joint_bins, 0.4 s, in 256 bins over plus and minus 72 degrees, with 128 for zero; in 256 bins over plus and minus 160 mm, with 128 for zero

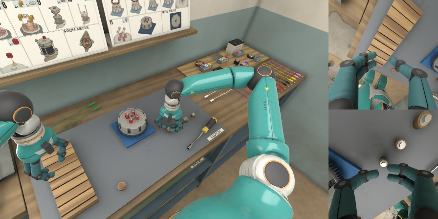R joints 132 80 -101 116 -76 76 15, 471 -226 47, -1 -1 -100, -71 -70 2, 16, tips 0 -18 130, 12 16 131, -12 16 131. L joints 129 77 -71 106 -69 102 1, 479 208 185, 0 0 -100, 50 -87 0, 30, tips 0 24 145, 12 -23 147, -12 -23 147. Torso joints 345. Base. Camera 130 133 692, 50 -47 -73, -60 -79 9

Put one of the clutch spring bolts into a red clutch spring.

126 129 128 127 127 127 125 33 128 128 128 128 128 128 128 128 128 128 128 128 128 128 128 128 60 128 128 128 128 128 128 128 128 128 128 128 128 128
